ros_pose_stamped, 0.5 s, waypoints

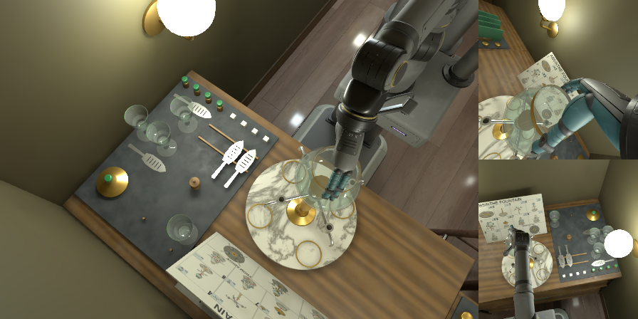R 499 22 417, -2 -1 -100, 95 30 -2, 81, tips 13 -19 99, 18 97 99, 3 98 101. Base. Camera 779 0 1044, -27 -21 -94, -60 80 0
pose: {position: {x: 0.4994, y: 0.0225, z: 0.4165}, orientation: {x: -0.590, y: -0.807, z: 0.009, w: 0.007}}
gripper: {position: 0.0806}
thumb: {thumb_x: 0.0127, thumb_y: -0.0189, thumb_z: 0.0989}
index: {index_x: 0.0178, index_y: 0.0972, index_z: 0.0995}
middle: {middle_x: 0.0035, middle_y: 0.0978, middle_z: 0.1007}
base: {forward: 0.0000, left: 0.0000, turn_left: 0.000}

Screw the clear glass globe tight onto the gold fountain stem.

pose: {position: {x: 0.5007, y: 0.0221, z: 0.4190}, orientation: {x: -0.059, y: -0.998, z: 0.001, w: 0.002}}
thumb: {thumb_x: 0.0127, thumb_y: -0.0092, thumb_z: 0.1035}
index: {index_x: 0.0178, index_y: 0.0870, index_z: 0.1047}
middle: {middle_x: 0.0035, middle_y: 0.0871, middle_z: 0.1054}
base: {forward: 0.0000, left: -0.0001, turn_left: 0.000}
